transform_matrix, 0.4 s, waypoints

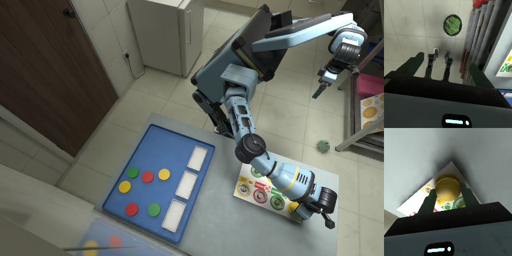R 576 -553 54, 0 0 -100, -28 -96 0, 57. L 430 -22 255, 0 0 -100, 0 -100 0, 110. Base. Camera 248 -913 1009, -27 43 -86, 85 52 0
right matrix: 0.961 -0.276 0.002 0.576 -0.276 -0.961 0.001 -0.553 0.002 -0.001 -1.000 0.054; gripper: 0.057
left matrix: 1.000 0.000 0.002 0.430 0.000 -1.000 -0.001 -0.022 0.002 0.001 -1.000 0.255; gripper: 0.110
base: 0.000 0.000 0.000

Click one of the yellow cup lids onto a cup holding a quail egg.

right matrix: 0.961 -0.275 -0.009 0.576 -0.275 -0.962 0.003 -0.554 -0.010 -0.001 -1.000 0.051; gripper: 0.068
left matrix: 1.000 0.001 0.000 0.431 0.001 -1.000 0.000 -0.023 0.000 0.000 -1.000 0.254
